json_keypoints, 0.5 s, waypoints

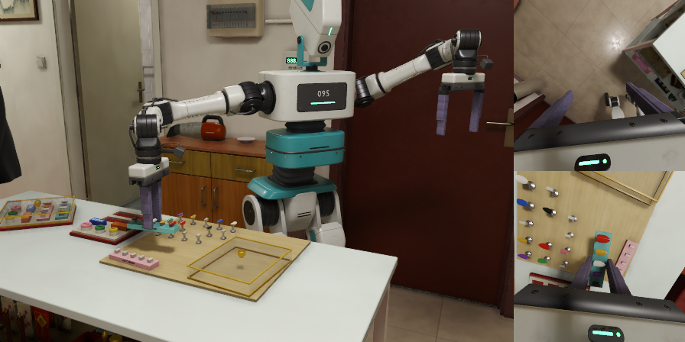R 319 -650 93, 1 0 -100, 72 -69 1, 35. L 522 234 312, 0 0 -100, 0 -100 0, 128. Base. Camera 1497 -923 538, -87 43 -25, 44 90 0
{"right": {"points": [317.6, -649.8, 213.2, 298.7, -630.7, 93.0, 338.4, -669.0, 93.3]}, "left": {"points": [521.5, 234.4, 432.3, 521.5, 160.4, 312.3, 521.5, 308.4, 312.3]}, "base": [0.0, 0.0, 0.000]}

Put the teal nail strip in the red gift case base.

{"right": {"points": [127.2, -648.7, 228.9, 111.1, -629.4, 108.9, 143.9, -667.4, 108.9]}, "left": {"points": [520.6, 234.9, 432.6, 520.7, 161.0, 312.5, 520.8, 309.0, 312.6]}, "base": [0.1, 0.0, 0.000]}
